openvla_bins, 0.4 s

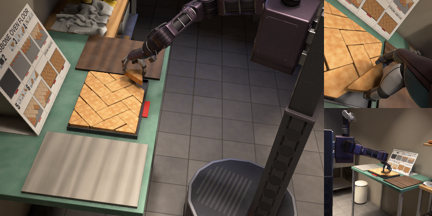R -105 -138 1678, -8 75 66, -94 -28 21, 64, tips 13 3 105, 22 79 106, 3 80 105, -9 36 47, -18 35 43. Base. Camera 1876, 8 -75 -65

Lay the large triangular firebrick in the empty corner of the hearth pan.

128 128 128 128 128 128 154 128 128 128 128 128 128 128 128 128 128 128 128 128 128 128 104 174 98
